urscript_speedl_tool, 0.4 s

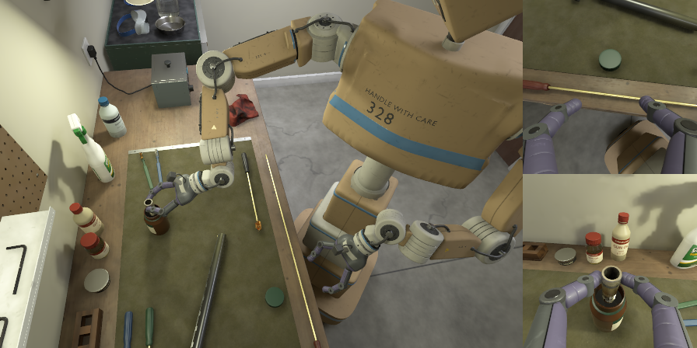R -283 770 438, -88 42 -20, -23 -1 97, 17, tips 0 -16 145, 0 18 146. L 196 816 262, -57 79 -22, -35 0 94, 72, tips 0 45 146, 0 -44 146. Camera 918, 4 81 58, 100 -5 0

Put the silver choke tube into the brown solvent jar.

speedl(in_tool([-0.056, -0.001, 0.025, 0.00, 0.00, 0.00]), a=5) # right
rq_move(249) # right
set_thumb([0.000, 0.000, 0.000]) # right
set_index([0.000, 0.000, 0.000]) # right
speedl(in_tool([0.000, 0.000, 0.000, 0.00, 0.00, 0.00]), a=5) # left
rq_move(109) # left
set_thumb([0.000, 0.000, 0.000]) # left
set_index([0.000, 0.000, 0.000]) # left
